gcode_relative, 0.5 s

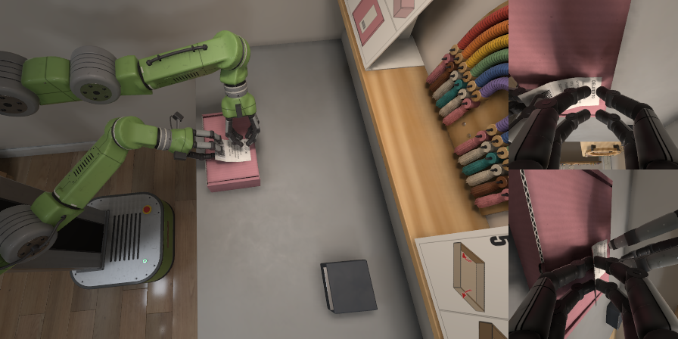R 616 140 104, 81 2 -58, 58 2 81, 0, tips 18 -5 145, 18 6 145, -18 7 146, -18 -3 144. L 695 157 114, 3 -45 -89, 100 2 3, 6, tips 19 11 146, 18 -11 147, -18 -11 146, -18 11 146. Base. Camera 706 -198 799, 1 35 -94, 99 -10 -2

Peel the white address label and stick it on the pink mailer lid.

T1 G91 G1 X-0.4 Y0.0 Z0.3
T2 G91 G1 X-1.7 Y-7.7 Z-21.0
